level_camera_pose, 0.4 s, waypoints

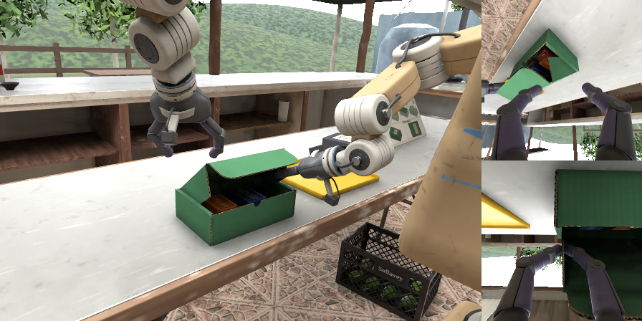R 112 283 747, -54 45 71, -80 -3 -60, 0, tips 0 -6 144, 0 9 147. L -83 186 586, 5 82 57, -100 3 5, 66, tips 0 42 146, 0 -40 147. Base. Camera 1183, 1 32 95, 100 -4 0
R528571437446545571420497440000t500500500i500500500 L479546397505582557400503505066t500500500i500500500 B500500500

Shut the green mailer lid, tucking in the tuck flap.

Rt500506498i500481490 L499541408523588542425489565066
